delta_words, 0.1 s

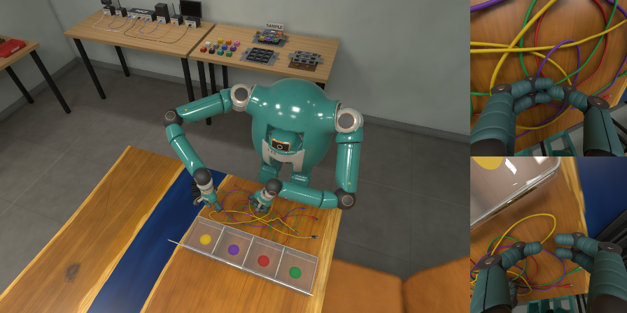R -151 1217 752, 11 99 -3, -69 10 72, 18, tips 0 -18 129, 12 16 130, -12 17 130. L 51 1252 773, -29 94 17, -80 -34 50, 0, tips 0 6 128, 12 -2 129, -12 -2 129. Base. Camera 2017, -3 75 66, 100 4 0

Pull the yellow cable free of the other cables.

R right 5 up 2 tipaway 2 cw 20 tipleft 2 close 1t500500501i500500501m500500500 L left 1 down 2 away 1 tipaway 0t500497499i500501500m500502499 B500500500
